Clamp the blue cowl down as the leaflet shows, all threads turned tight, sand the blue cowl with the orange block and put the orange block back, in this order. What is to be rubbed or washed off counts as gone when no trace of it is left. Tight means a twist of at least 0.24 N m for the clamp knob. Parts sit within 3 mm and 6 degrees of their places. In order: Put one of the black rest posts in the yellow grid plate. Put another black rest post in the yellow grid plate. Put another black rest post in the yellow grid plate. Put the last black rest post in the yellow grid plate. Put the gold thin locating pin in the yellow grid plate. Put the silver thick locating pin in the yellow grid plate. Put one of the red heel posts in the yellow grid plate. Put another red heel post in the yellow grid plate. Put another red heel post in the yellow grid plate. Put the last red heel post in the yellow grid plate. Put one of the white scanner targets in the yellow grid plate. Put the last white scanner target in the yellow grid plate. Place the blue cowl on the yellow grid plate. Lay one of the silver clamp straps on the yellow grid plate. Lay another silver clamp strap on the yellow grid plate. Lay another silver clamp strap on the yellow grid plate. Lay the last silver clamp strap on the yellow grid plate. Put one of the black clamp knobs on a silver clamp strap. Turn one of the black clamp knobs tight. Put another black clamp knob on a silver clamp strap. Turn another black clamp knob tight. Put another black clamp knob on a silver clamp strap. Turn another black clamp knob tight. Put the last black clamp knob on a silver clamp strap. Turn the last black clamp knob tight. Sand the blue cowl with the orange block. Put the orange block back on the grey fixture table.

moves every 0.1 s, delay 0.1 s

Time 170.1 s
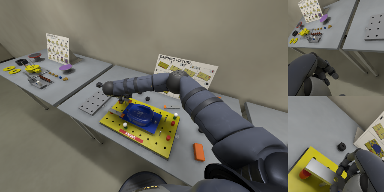C546 R469628361500600500545500589011t518529607i518564608m506545563r490543556l478541551e536561325 L369574275500600500532500405020t515477624i515429625m506457574r490460566l479461560e375549176 E486546

R501501500502500504500
R501503500
R501504500
R500505500
R500505500
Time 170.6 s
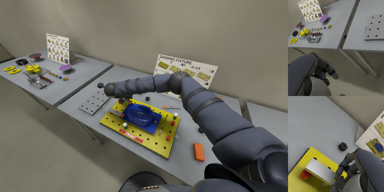C546 R469630361497600501545500589011t518529607i518564608m506545563r490543556l478541551e537563325 L369574275500600500532500405020t515477624i515429625m506457574r490460566l479461560e375549176 E486546

R500505500
R500504500
R500505500
R500505500
R500505500
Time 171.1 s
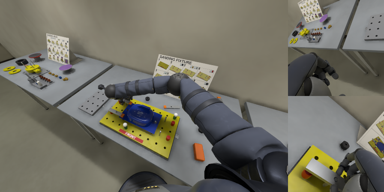C546 R469633361497600501545500589011t518529607i518564608m506545563r490543556l478541551e537565325 L369574275500600500532500405020t515477624i515429625m506457574r490460566l479461560e375549176 E486546

R500505500
R500504500
hold
hold
hold
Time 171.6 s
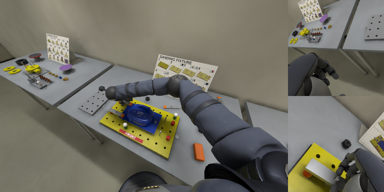C546 R469635361497600501545500589011t518529607i518564608m506545563r490543556l478541551e536566325 L369574275500600500532500405020t515477624i515429625m506457574r490460566l479461560e375549176 E486546

R500501500
R500503500t500507497i502492496
R500503500t500502499i501497499
Rt500499500i500501500
Rt500497500i499502500
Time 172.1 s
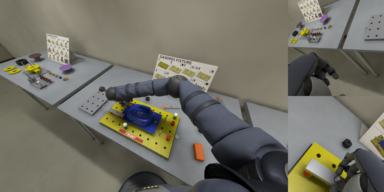C546 R469636362497600501545500589012t517528607i518565609m506545563r490543556l478541551e536566325 L369574275500600500532500405020t515477624i515429625m506457574r490460566l479461560e375549176 E486546

Rt500496501i499504500
Rt500495500i499504499
Rt499495499i499507499m500499505r500498504l500500503
Rt499496499m500498507l500499503
Rm500498507r500498507l501498506
